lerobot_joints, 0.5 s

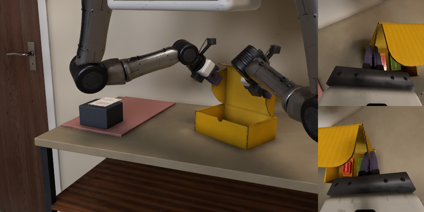R joints 0 18 -50 120 -33 -81 60, 388 -89 173, 77 -12 -62, -15 -99 1, 2. L joints 1 23 -30 115 12 -52 12, 459 121 174, 70 -36 -62, -46 -89 -1, 2. Torso joints 567. Base. Camera -752 -427 451, 80 53 -27, 55 -84 0
{"right_j1.pos": 0.3, "right_j2.pos": 17.7, "right_j3.pos": -49.7, "right_j4.pos": 119.8, "right_j5.pos": -33.1, "right_j6.pos": -80.7, "right_j7.pos": 60.4, "right_grip.pos": 2, "left_j1.pos": 1.2, "left_j2.pos": 23.5, "left_j3.pos": -30.3, "left_j4.pos": 115.4, "left_j5.pos": 11.7, "left_j6.pos": -52.5, "left_j7.pos": 11.5, "left_grip.pos": 2, "t1.pos": 566.8, "forward.pos": 0.0, "left.pos": 0.0, "turn_left.pos": 0.0}

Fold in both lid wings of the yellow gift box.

{"right_j1.pos": -3.4, "right_j2.pos": 12.0, "right_j3.pos": -55.2, "right_j4.pos": 108.3, "right_j5.pos": -61.7, "right_j6.pos": -80.8, "right_j7.pos": 80.0, "right_grip.pos": 0, "left_j1.pos": -13.3, "left_j2.pos": 12.5, "left_j3.pos": -23.3, "left_j4.pos": 112.6, "left_j5.pos": -13.7, "left_j6.pos": -29.5, "left_j7.pos": 22.1, "left_grip.pos": 0, "t1.pos": 567.1, "forward.pos": 0.0, "left.pos": -0.1, "turn_left.pos": 0.0}
